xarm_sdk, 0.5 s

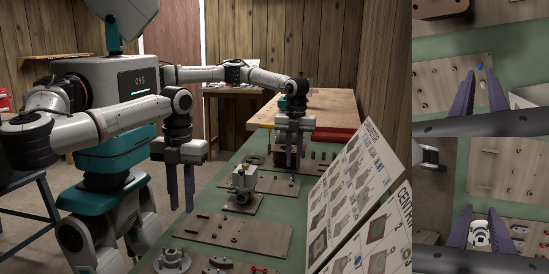R 385 -215 95, 0 0 -100, 100 3 0, 29. L 583 232 69, 0 0 -100, 100 3 0, 20. Base. Camera 732 -863 480, -38 88 -28, 92 39 -3
right.set_servo_cartesian([384.9, -215.0, 95.5, 179.8, 0.0, 91.6])
right.set_gripper_position(191)
left.set_servo_cartesian([583.3, 232.4, 69.2, 179.9, 0.1, 91.6])
left.set_gripper_position(130)
base.move(0.0, 0.0, 0.0)

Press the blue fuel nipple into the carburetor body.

right.set_servo_cartesian([385.1, -215.1, 95.6, 179.8, 0.0, 91.6])
left.set_servo_cartesian([583.4, 232.7, 36.2, 179.9, 0.2, 91.6])
